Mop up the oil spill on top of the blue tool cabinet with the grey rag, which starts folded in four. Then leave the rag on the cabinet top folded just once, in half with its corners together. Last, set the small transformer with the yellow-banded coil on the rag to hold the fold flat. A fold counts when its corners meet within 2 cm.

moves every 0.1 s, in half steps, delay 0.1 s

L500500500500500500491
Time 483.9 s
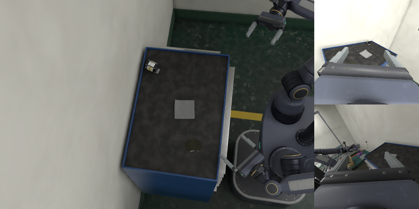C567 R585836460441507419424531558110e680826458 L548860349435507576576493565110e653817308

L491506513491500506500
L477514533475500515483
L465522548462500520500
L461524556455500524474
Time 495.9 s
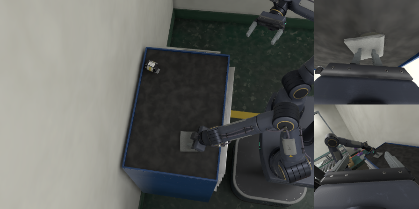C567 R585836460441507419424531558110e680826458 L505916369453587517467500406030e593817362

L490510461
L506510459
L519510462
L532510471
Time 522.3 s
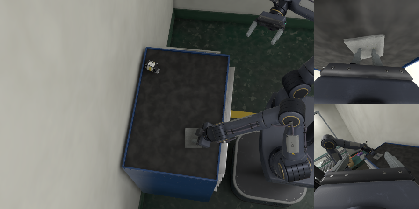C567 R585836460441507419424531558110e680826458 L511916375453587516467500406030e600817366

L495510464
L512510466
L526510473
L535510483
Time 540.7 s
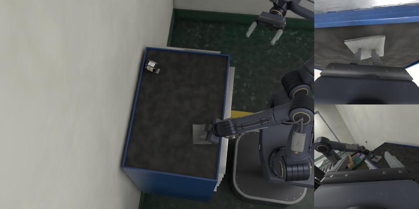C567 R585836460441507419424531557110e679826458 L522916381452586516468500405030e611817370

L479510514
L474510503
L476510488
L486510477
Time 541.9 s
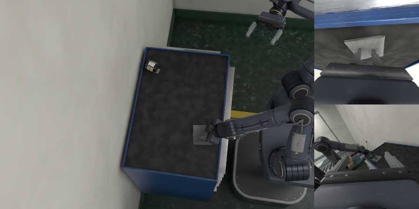C567 R585836460441507419424532557110e679826458 L523916379452586516468500405030e612816368

hold
hold
L503510512
L500510523
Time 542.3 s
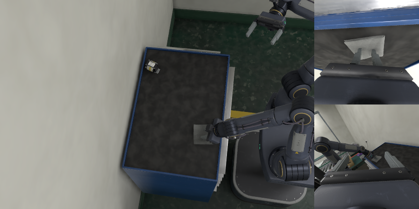C567 R585836460441507419425531558110e679826458 L523916380452586516468500405030e612816368

L490510525
L480510518
L476510502
L476510488
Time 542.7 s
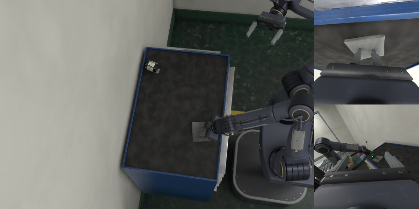C567 R585836460441507419425531558110e679826458 L520916383453587516467500405031e610818372

L486510477
L497510472
L511510472
L523510478
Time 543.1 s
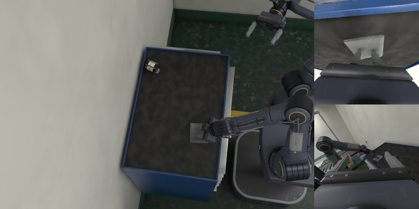C567 R585836460441507419424532557110e679826458 L519916380452586517467500406030e608816368

L528510489
L529510501
L524510512
L516510523
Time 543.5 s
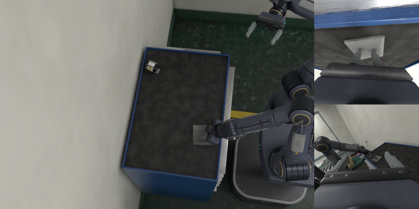C567 R585836460442507419424532557110e679826458 L523916379452586516468500405030e611815367

L505510526
L492510525
L481510513
L476510502
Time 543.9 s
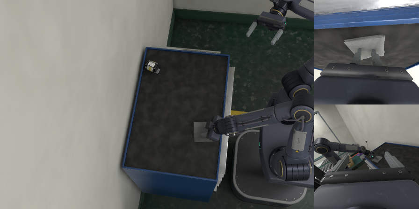C567 R585836460441507419424531558110e679826458 L522916383452587516468500405030e612818371

L478510487
L486510477
L499510471
L513510472
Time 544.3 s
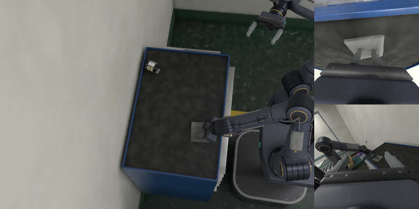C567 R585836460441507419424531558110e679826458 L520916381453586517467500406030e609817369

L524510481
L529510493
L528510505
L522510515
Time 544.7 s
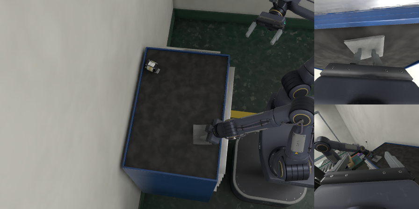C567 R585836460442507419424532557110e679826458 L524916379452586516468500405030e612815367

L514510523
L501510527
L476510529
L456510528
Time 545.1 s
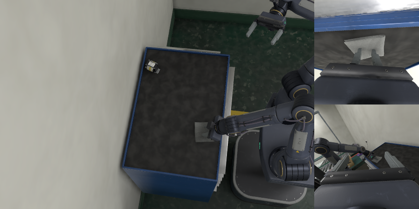C567 R585836460441507419424531558110e679826458 L523916384452586516468500405030e613818372

L437510528
L430510526
L428510527
L436510523
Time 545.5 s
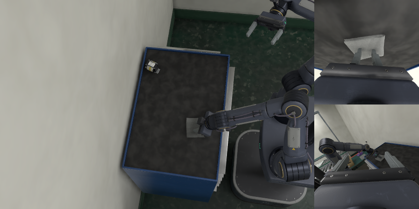C567 R585836460441507419425531558110e679826458 L511916390453587516468500405030e604823378

L458510515
hold
hold
L496510499
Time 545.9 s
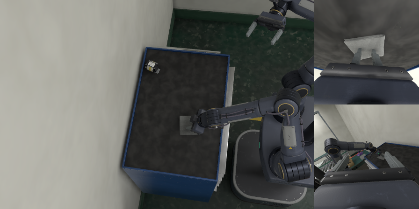C567 R585836460441507419424531558110e679826458 L506916392453587516467500405030e600825380

L496506499
L496490501
L494472501500498498500
L490466511500492494500
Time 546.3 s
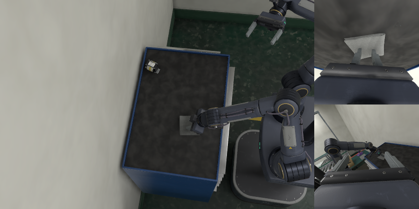C567 R584836460441507419425532558110e679826458 L505914392454587516468500405030e601825380

L487470520499482490504
L483482529497476486500
L479488532496472484506
L477492533498470484500
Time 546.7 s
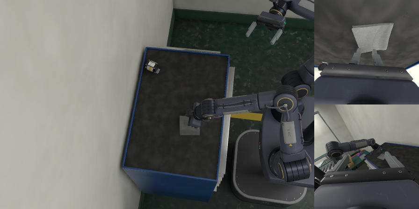C567 R585836460441507419425532558110e679826458 L502909398460591508483501402036e600833389

L481494530498472484500
L490496517498484490500
hold
hold
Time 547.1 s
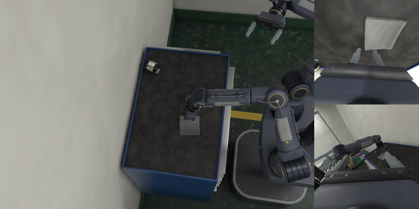C567 R584836460441507419425532558110e679826458 L499909402466594501496500400036e595839393

hold
L493510498
R497502497502500501493 L485522498
R480514487518500512500 L484528496
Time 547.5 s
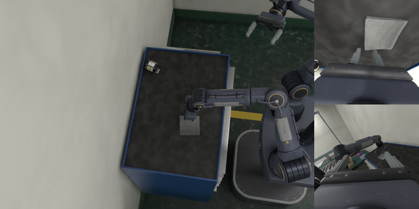C567 R585836460441507419424531558110e679826458 L498910402466594502495500400036e595839393

R461530477533498523486 L489526497
R446542468543496532500 L495522497
R438548466548496535484 L500516498500500500488
R437548464553494538500 L501508496
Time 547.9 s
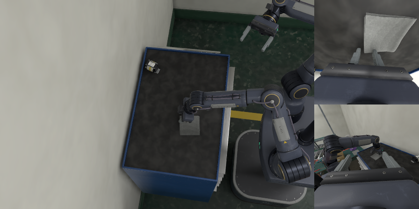C567 R576843456441516421420504560090e677825460 L496915402466594501495500400036e592842393

R437548464557490539493e471492522 L501502496500500500476
R438548466562486540500 L503500495
R436550467565484543493 L503498495500500500471
R436550467567480543500
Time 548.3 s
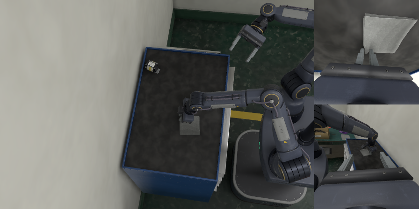C567 R562853449441531425421458545076e670823465 L496916401466594501495500400009e591842394

R438550466569476542493 L501498496
R436550467571472542500 L501500496
R438550466571468542493
R436550467570464540500 L501498496
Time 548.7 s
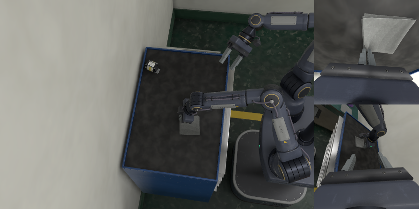C567 R547865442442549435438421495061e655817465 L496916401466594501495500400004e591842393

R438550468569460536493 L500498494
R438550468569458534500
R438550468569454534493
R438548468566452531500 L503500495
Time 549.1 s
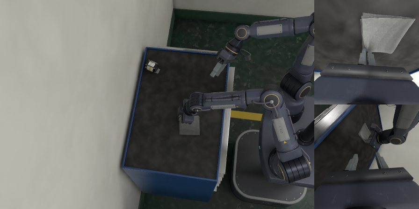C567 R533876436447565446469425442047e638811457 L496916400466594501495500400004e591842393

R439546470563452527493 L502496493
R438548468560450524500 L501474489502508500500
R442546465557450521493 L500452484502518500500
R446546460554450517500 L499438473504526501500
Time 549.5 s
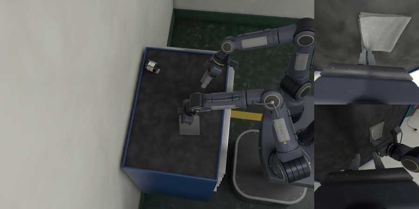C567 R522885430451575456502451413034e625809449 L496913399466594503492500400004e591840392

R451546455549452514500 L501438465504530501500
R459548444544454511500e434510443 L502442458502532501500
R463552429542456510500 L502444452502536501500
R472552414535462508500 L503452446503536503500e493458442
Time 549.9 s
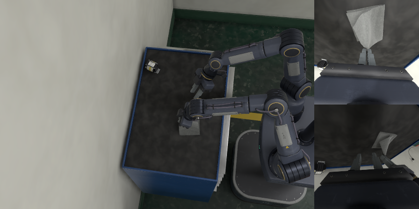C567 R511897418457585469541488409033e606811435 L495899391468594514467502406004e591827379

R479552408526468506497 L503458446503538505500
R481550410515482502500 L508468457503538505500
R482550414 L513474464503538505500
R482550428 L516482473504534507500
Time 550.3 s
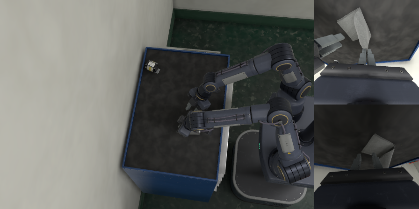C567 R507906402460588474554500416033e599814425 L496893382469592524445503416004e591821369

R485548442 L519484479504534507500
R491542465 L525486483504532507500
R496532484 L531486484504530507500
R501518498 L545486489504526507500
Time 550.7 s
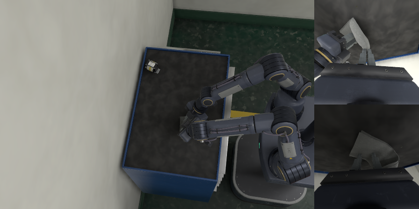C567 R503916392460588474553500415030e591819417 L501890377471589534425502433004e593814356

R504508501 L557484490504524507500
L563486490
L563492490
L559502495
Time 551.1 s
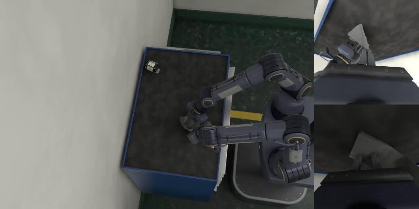C567 R503916392459587474553500416030e591819417 L512888375472588539419500442003e600810348

L553506497
L534504495
L516498496
L505494497500502498500
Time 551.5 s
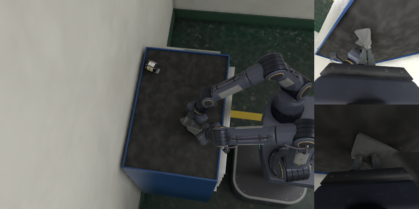C567 R504916391459587473554499416030e591819418 L520889375472588539419500442003e608808343

hold
hold
hold
hold
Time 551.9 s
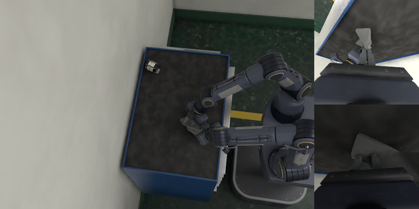C567 R504916391459587473554499416030e591819418 L520889375472588539418500442003e608808343

hold
L501500487498498500500
L496506478
R498508509 L491510471498498500500
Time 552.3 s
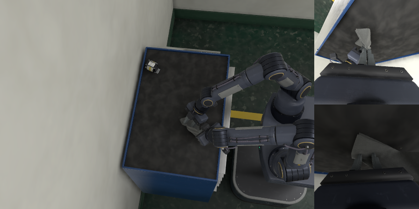C567 R504916391459587473554499416030e591819418 L519890373471588539419499442003e608808343

R499508511 L486514470497498503500
R498508515 L479522472495496503500
R498508517 L473528476495496503500
R497508519 L466534482495496503500
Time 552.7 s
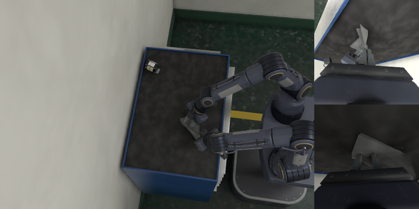C567 R503916392459587473554499416030e590819418 L515895368469588536420496440003e603809343

R497508519 L462536487495496505500
R499508519 L459538492495496505500
R499508519 L458536496497496505500e456520530
R499508519 L456534497497496503500e455524542
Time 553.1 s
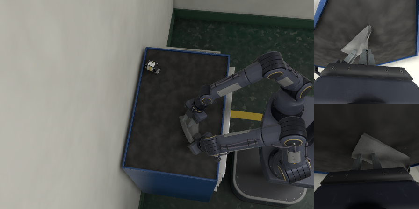C567 R503916394459587473554500416030e590820419 L508902366466588533421492439003e597811347

R501508518 L456532497495496503500e457528548
R502508514 L456530499495498505500e459530550
R502508514 L456528499495498505500e460534547
L459524500497496503500e465534542
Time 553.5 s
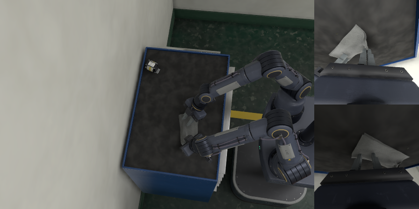C567 R502916396459587473554500416030e590820421 L497910365462588529423488437003e586818359

R501508512 L465522499497496503500e469538549
L470520497497498503500e474542560
L474518496497498505523e479546561
R502508510 L484510496e488532540
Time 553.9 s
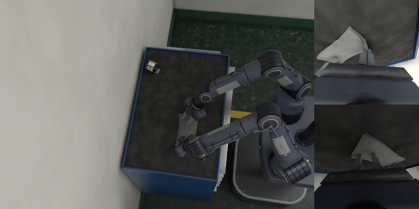C567 R502916397459587473554499416030e589820421 L490914365461588527424486436003e580827369

Le494516518
L500500494498500500500
hold
L501498498
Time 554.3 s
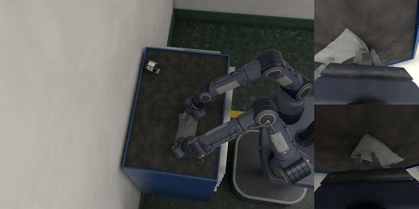C567 R502916397459587473554500416030e589820421 L489915364460588526425484436026e579829372

hold
R503508505
hold
hold
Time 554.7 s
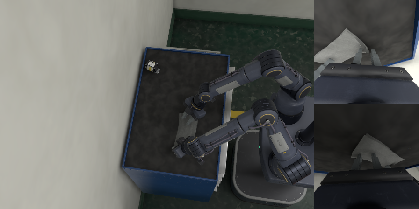C567 R502916397459587473554500416030e589820421 L489915364460588526425484436026e579828372

L502498500
R503506505 L502494500500498500504
R503488505 L502474493501490498500
R503468505501502498510e515492488 L502452485503480495507
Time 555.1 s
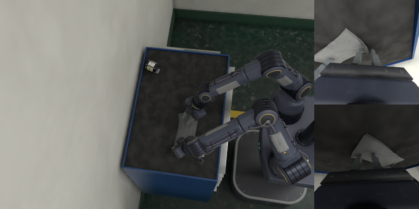C567 R502916398459588474554500416030e590820421 L489913363460588525426485434030e580828372

R501444506502510500500e527486477 L511440470505470495500
R500436508501522498519 L523442459505466495503
R486444533503530497500 L538452447506464492500e533488506
R470460561503536497515 L546458439506462492503e534488506
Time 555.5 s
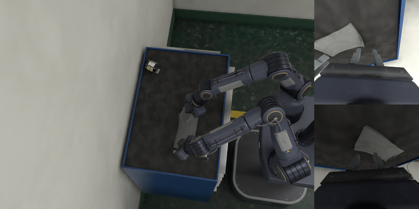C567 R501904401458588480542500409049e596817416 L493902356459589519443491418036e587825373

R456478588503538497500 L549460432507460494500e536486503
R452488601502542500509 L553460431505460497500
R448492610502544500500 L554460430505460497500
R449492608500544502509 L551462433505464497500
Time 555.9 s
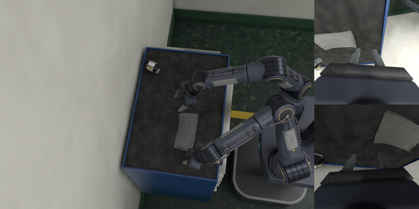C567 R491901421455589495514501401067e590821414 L504893341457590511468497405039e595822373

R449492608501544504500 L548464436505468497500
R449492606501544506507 L540470448503474497500e514498505
R447490608502544508500 L525480469501484498500e506502507
R448490610502544510500 L511494487e499504504
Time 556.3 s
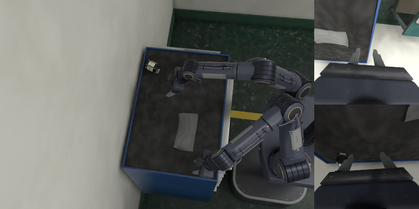C567 R479900443453588510482502402083e580828416 L512887331457590506487500401039e599821373

R449490606502540510500 L501500498500500500500
R450490604502536510500 L502500500
R456492596502532508500
R464494577500526508500
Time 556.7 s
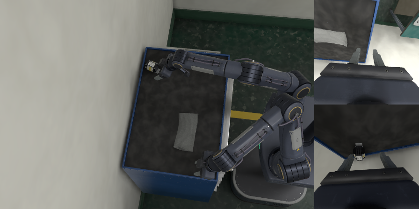C567 R469898465453585524456501410083e569838421 L512887331457590506487500401039e599821373

R478494545500516506500
R494496516501506504500
hold
hold
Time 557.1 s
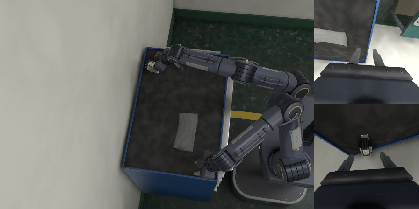C567 R466898470453584527450500413083e566842424 L512887331457590506487500401039e599821373

hold
hold
hold
R504496499 L502500501
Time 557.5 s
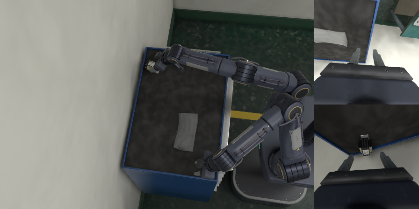C567 R466898470452584527450500413083e566842424 L512887331457590506487500401039e599821373

hold
hold
L502498500
hold
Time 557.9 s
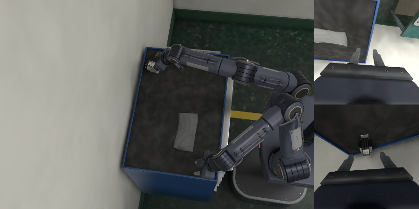C567 R466897470452584527450500413083e566841424 L512888331457590506487500401039e599821373

R499508502
R490526509
R485542514
R483546515e473540509
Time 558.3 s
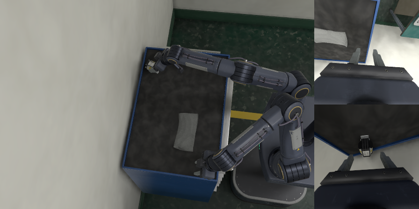C567 R464902472453584527450500413083e564845425 L512888331457590506487500401039e599821373

R483544515
R482542511
R484538510
R485532508
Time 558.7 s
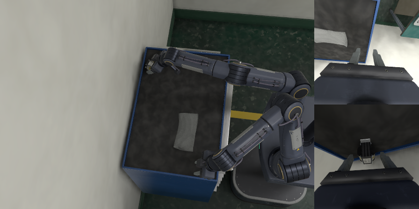C567 R460912475453584527450500413083e559852427 L512888331457590506487500401039e599821373

R491520506
R497510503
hold
hold
